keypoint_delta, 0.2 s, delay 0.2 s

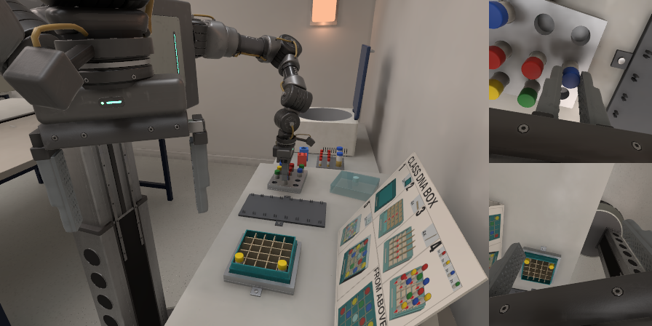R -107 150 248, 0 100 0, -98 0 -22, 110. L 137 475 980, 0 100 0, -28 0 -96, 19. Base. Camera 1391, -1 39 92, 100 3 0

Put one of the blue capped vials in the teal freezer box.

R500500500 L497448491503501506499501495 B500500500
